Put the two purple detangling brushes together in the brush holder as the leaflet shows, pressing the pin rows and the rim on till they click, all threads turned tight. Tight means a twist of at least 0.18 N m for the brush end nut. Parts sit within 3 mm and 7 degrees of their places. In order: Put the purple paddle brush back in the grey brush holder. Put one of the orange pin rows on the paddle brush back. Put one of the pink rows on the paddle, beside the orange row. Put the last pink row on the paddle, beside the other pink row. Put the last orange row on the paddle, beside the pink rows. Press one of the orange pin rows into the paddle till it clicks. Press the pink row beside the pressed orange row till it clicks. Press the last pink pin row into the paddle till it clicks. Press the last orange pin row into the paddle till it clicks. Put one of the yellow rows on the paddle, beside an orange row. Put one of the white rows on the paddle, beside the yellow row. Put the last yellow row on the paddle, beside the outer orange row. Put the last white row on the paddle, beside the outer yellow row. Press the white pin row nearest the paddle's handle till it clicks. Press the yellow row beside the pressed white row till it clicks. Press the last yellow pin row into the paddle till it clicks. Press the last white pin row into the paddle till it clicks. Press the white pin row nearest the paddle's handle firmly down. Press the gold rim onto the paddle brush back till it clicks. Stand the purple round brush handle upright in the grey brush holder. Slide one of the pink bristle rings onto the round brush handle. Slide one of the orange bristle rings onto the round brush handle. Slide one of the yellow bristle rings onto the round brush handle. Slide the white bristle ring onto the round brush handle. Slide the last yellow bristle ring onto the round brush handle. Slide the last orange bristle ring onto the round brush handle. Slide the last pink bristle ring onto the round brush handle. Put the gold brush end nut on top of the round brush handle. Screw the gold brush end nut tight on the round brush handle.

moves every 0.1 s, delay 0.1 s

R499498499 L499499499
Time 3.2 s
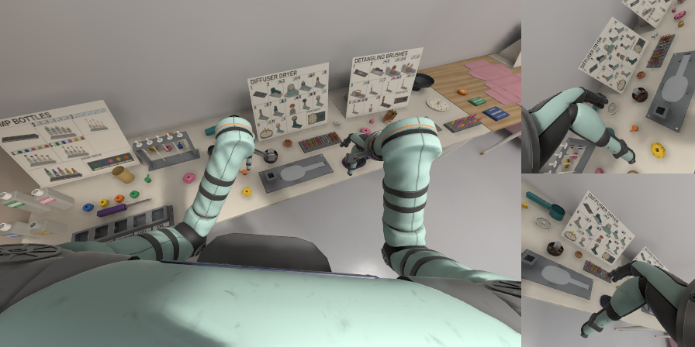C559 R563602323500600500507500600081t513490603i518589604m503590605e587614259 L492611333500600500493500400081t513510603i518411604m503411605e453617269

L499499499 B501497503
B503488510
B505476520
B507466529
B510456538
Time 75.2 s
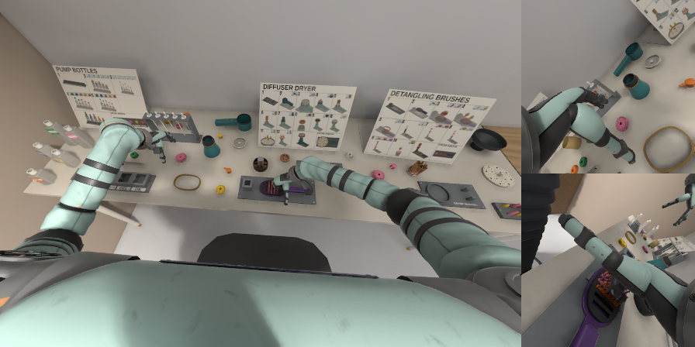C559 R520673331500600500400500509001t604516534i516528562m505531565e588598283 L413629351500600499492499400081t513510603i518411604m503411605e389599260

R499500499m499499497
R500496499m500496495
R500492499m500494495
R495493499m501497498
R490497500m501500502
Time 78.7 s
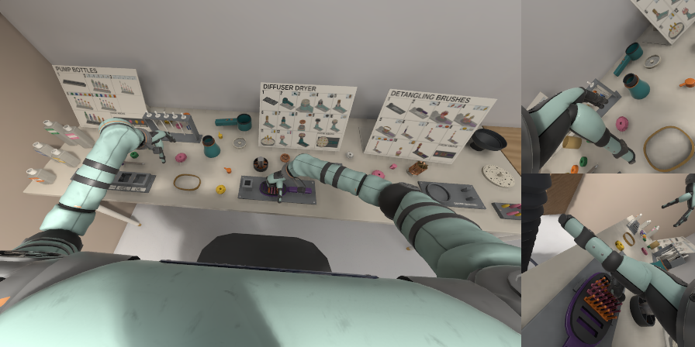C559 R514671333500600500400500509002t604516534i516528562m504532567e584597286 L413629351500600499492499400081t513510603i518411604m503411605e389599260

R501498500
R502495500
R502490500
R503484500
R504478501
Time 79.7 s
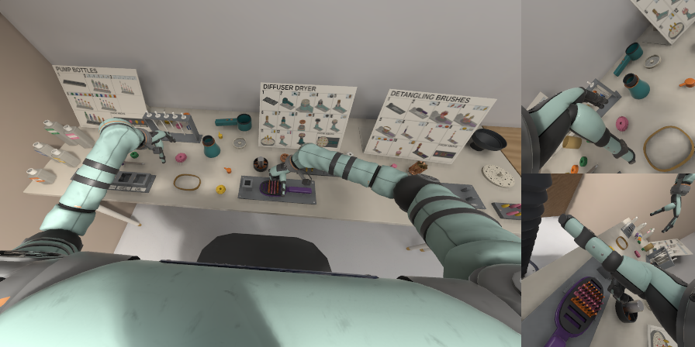C559 R516658334500600500400500509000t604516534i516528562m504530562e591590289 L413629351500600499492499400081t513510603i518411604m503411605e389599260

hold
hold
hold
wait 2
R500492499
R500484499
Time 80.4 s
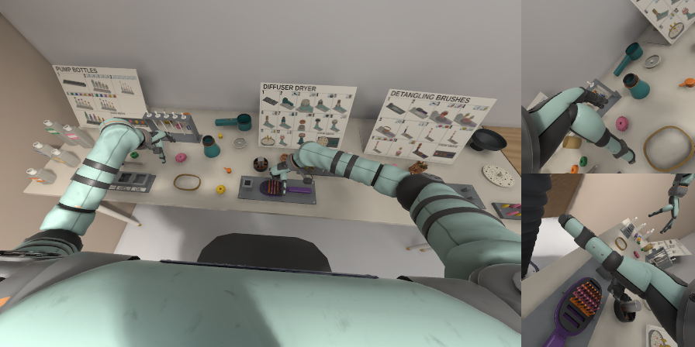C559 R517657334500600500400500509000t604516534i516528562m504530562e592590289 L413629351500600499492499400081t513510603i518411604m503411605e389599260

R500473499
R501464499
R501459498
R500456499
R500457499
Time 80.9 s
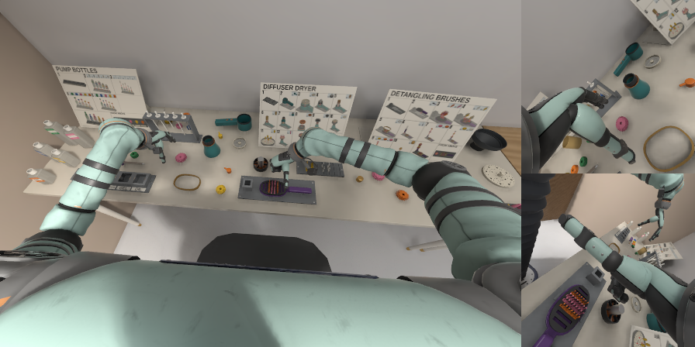C559 R517639334500600500400500509000t604516534i516528562m504530562e597582291 L413629351500600499492499400081t513510603i518411604m503411605e389599260

R501461499
R501470499
R500480499
R501489499
hold
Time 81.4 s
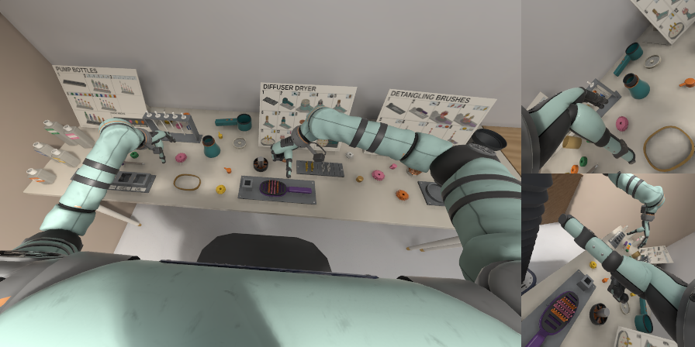C559 R517623334500600500400500509000t604516534i516528562m504530562e600572294 L413629351500600499492499400081t513510603i518411604m503411605e389599260

hold
R500499499
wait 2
R501501499 L501501499
R501507499e500507502 L501507499e494501502
R500515499e501517502 L501515499e488504503
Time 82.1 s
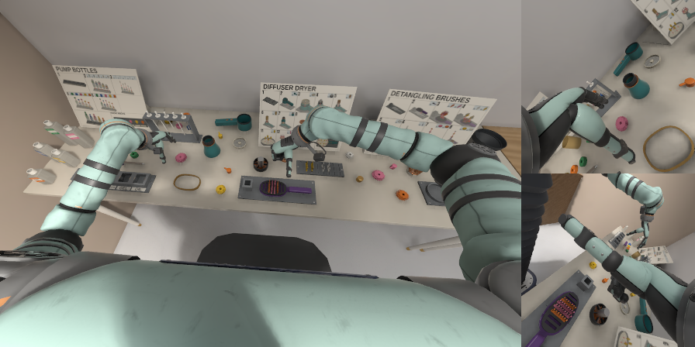C559 R517624334500600500400500509000t604516534i516528562m504530562e600571294 L413630351500600499492499400081t513510603i518411604m503411605e389599260

R500523499499500500500e501525502 L500522499e488509503
R501524500e501526502 L500523500500500500500e490510503
R501521499e502523502 L500521499e491511503
R501520499e502523502 L501519498e492512503
R501519499e502522503 L501518498e492511503
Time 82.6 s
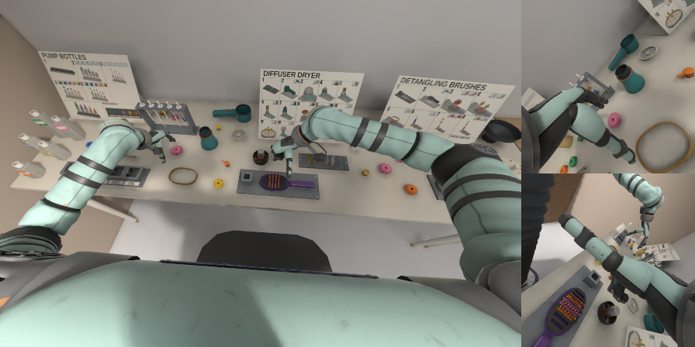C561 R516625331500600499400500509000t604516534i516528562m504530562e600571292 L413631348500600498492498400081t513510603i518411604m503411605e383592257

R501517499e502520503 L501516499e491509504
R500513499e503518504 L500513499e491506505
R500507499e503513504 L500507499e490501505
R501501499501500500500e502505502 Le493496504
hold
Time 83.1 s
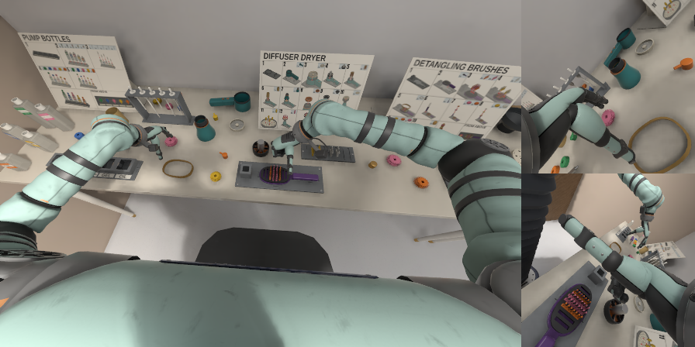C562 R516622327500600499400500509000t604516534i516528562m504530562e602570291 L413628344500600499492499400081t513510603i518411604m503411605e378584255

R501498498
hold
L501499499
R501500500500501501500t492489523i501507525m501507500
R504500502500504501500t475481546i497536543
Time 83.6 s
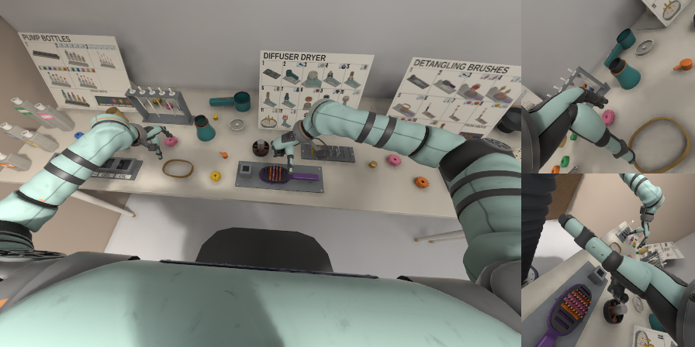C562 R516621328500600500400500509001t604516535i516528563m504530562e602571291 L413628345500600499492499400081t513510603i518411604m503411605e377584256

R508499504500508500500t452481558i496542538
R512499506500512500500t430492548m500502501
R514499508500515500500t431503527
R515499509500517500500
R516499510500517500500t478509502
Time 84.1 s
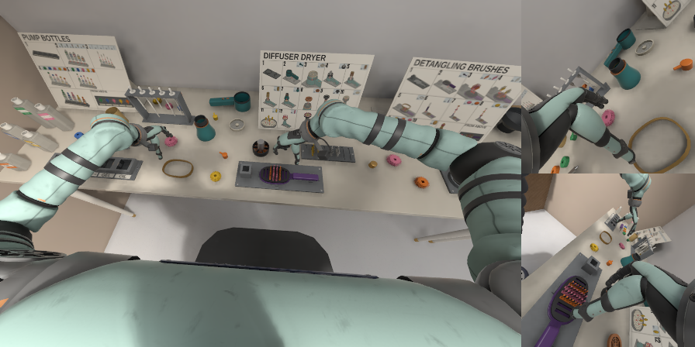C562 R521622331500600500405500530042t525498604i513569606m505537562e605570288 L413628345500600499492499400081t513510603i518411604m503411605e377584256

R516499511500517500500t493502501i500499500
R516500511500518500500i500497500m500500498
R516500510501518500500t500500499i500501500m500500499
R516499510501518500500t500506499m500500501
R515498510500517500500t500499500i500499500m500500501
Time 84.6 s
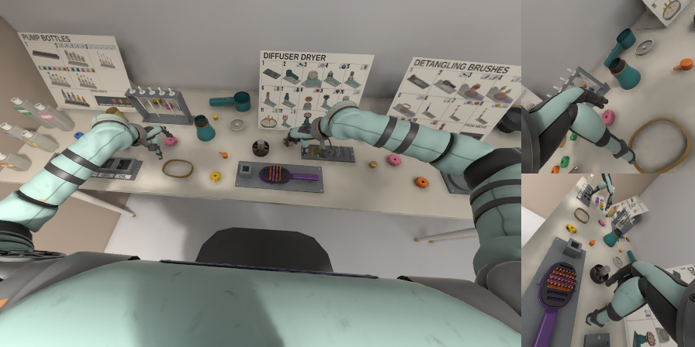C562 R530622338499600500420499560037t513503605i513569606m505537561e610569285 L413628345500600499492499400081t513510603i518411604m503411605e377584256

R516499510500517500500t500499500i500501500
R516500510500518500500t500503500
R515501510501518499500t500503500i500498500m500500499
R515504510501517499500m500500498
R516509510500517500500t500499500i500501500m500500501
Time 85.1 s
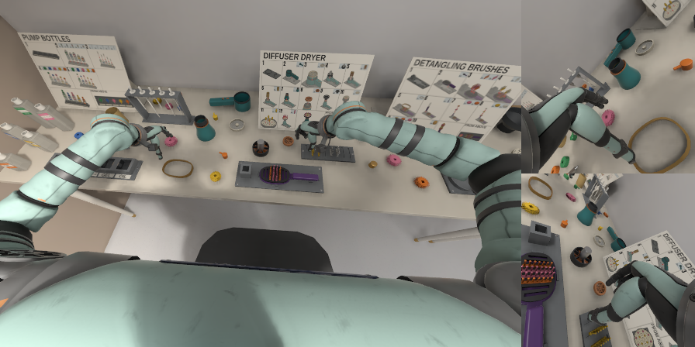C562 R538622344500600500445500583034t513506605i513569606m505537562e612570282 L413628345500600499492499400081t513510603i518411604m503411605e377584256

R516515510500518500500i500501500m500500501
R516518511501518500500t500501500i500499500m500500499
R516520510501517499500i500501500m500499500
R515520510500517500500m500500501
R515520510500518500500t500500499i500499500m500500501
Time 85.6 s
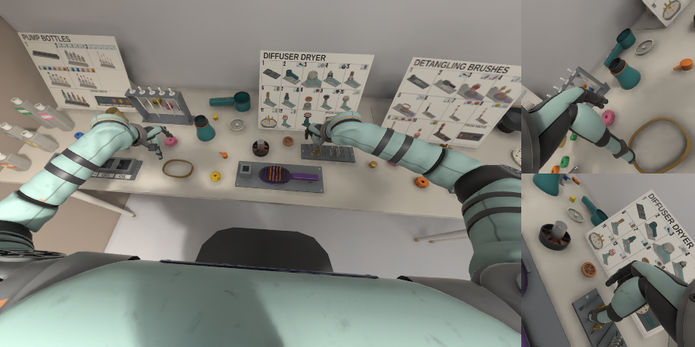C562 R547632350500600500475500597033t513507605i513569606m505536562e610577280 L413628345500600499492499400081t513510603i518411604m503411605e377584256

R515520510501517499500t500501500i500497500m500500498
R514519510501516499500
R513516508500514500500t500502500i500502500m500500501
R509511505500510500500m500500502
R505506502501506499500
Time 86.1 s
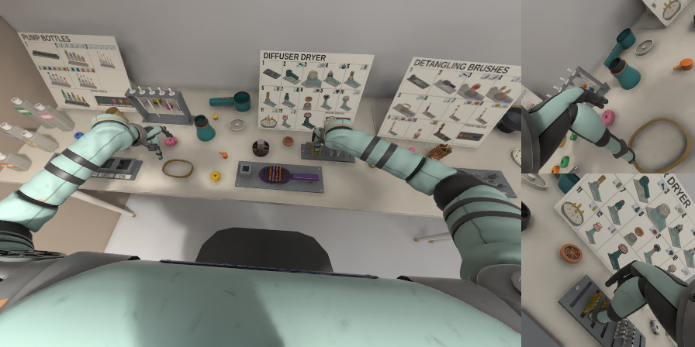C562 R555643356499600500505500600031t513508605i513568606m505536562e605584279 L413628345500600499492499400081t513510603i518411604m503411605e377584256

hold
R501499499500501500500
hold
hold
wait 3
R500501499
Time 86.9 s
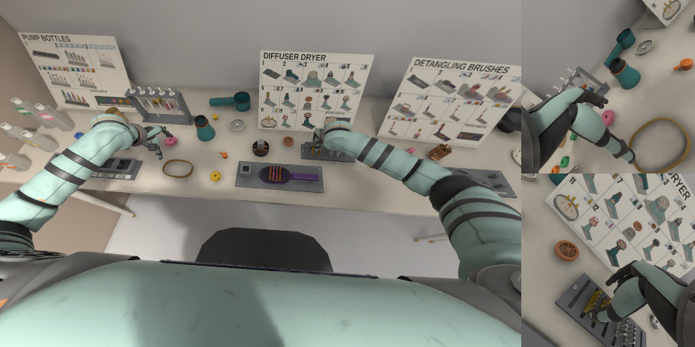C562 R555644356500600500509500600031t513509605i513570606m505536563e604586279 L413628345500600499492499400081t513510603i518411604m503411605e377584256

R500504500
R500507500
R500509499500499500500
R501509498
R501508499
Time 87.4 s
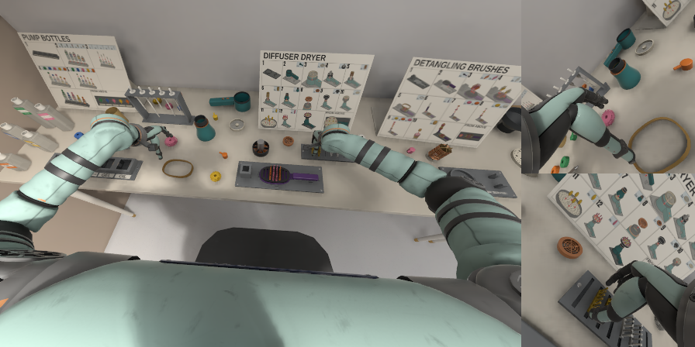C562 R555648357500600500508500600031t513509605i513570606m505536563e603587279 L413628345500600499492499400081t513510603i518411604m503411605e377584256

R501506499
R500504499
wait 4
Rt500502500i500498500
Rt500505500i500496500
hold
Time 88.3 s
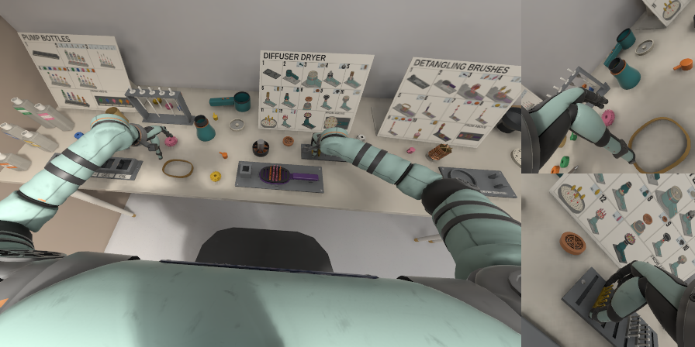C562 R555651357500600500508500600031t513509605i513569606m505536563e602589279 L413628345500600499492499400081t513510603i518411604m503411605e377584256

Rt500504500i500495500
Rt500504500i500495500
Rt500504500i500494500
Rt500502499i500497499m500500499
Rt500502499m500500498
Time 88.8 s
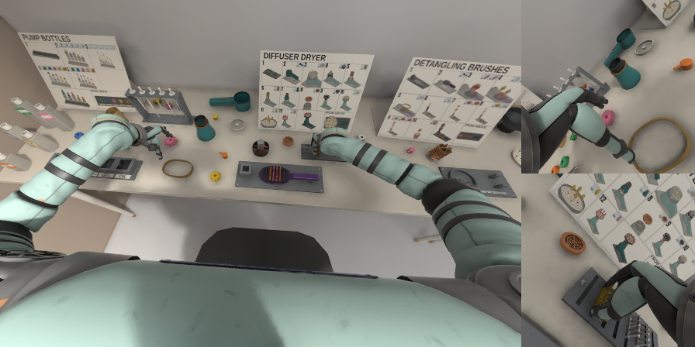C562 R555651357500600500508500600024t513514605i513564606m505536563e602589279 L413628345500600499492499400081t513510603i518411604m503411605e377584256

hold
Rt500504500i501496500m500500498
Rm500500498
hold
hold
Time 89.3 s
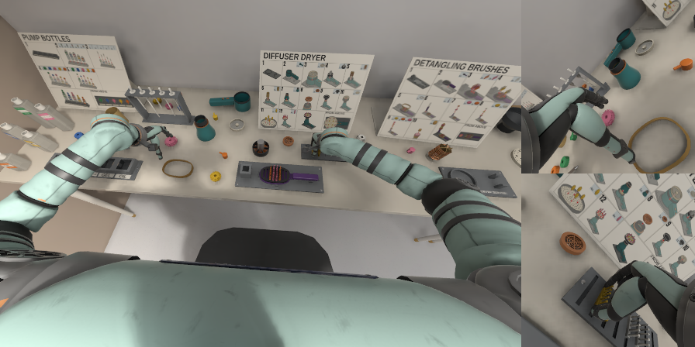C562 R555651357500600500508500600023t513514605i513563606m505536560e602589279 L413628345500600499492499400081t513510603i518411604m503411605e377584256

R501492499
R500484499e505492503
R495474496e506489504
R489467492e505490504
R479467487e500494505
